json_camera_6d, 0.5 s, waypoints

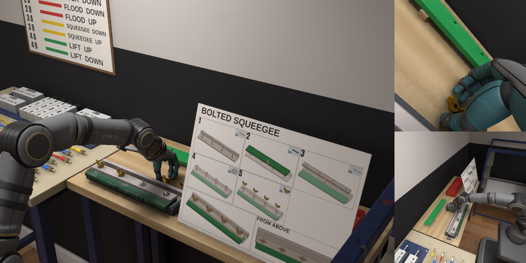R -87 130 1455, 2 89 45, 60 -37 71, 28, tips 13 19 104, 18 61 105, 4 58 105. Base. Camera 784, -2 -89 -45
{"arm": {"position": [-0.087, 0.130, 1.455], "rotation": [-0.800, -0.253, 0.543, 0.599, -0.373, 0.709], "gripper": 0.028, "thumb": [0.013, 0.019, 0.104], "index": [0.018, 0.061, 0.105], "middle": [0.004, 0.058, 0.105]}, "base": [0.000, 0.000, 0.000]}

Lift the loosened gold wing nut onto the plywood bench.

{"arm": {"position": [-0.089, 0.115, 1.447], "rotation": [-0.800, -0.253, 0.543, 0.599, -0.373, 0.709], "gripper": 0.028, "thumb": [0.013, 0.018, 0.104], "index": [0.017, 0.064, 0.106], "middle": [0.004, 0.063, 0.105]}, "base": [0.000, 0.000, 0.000]}
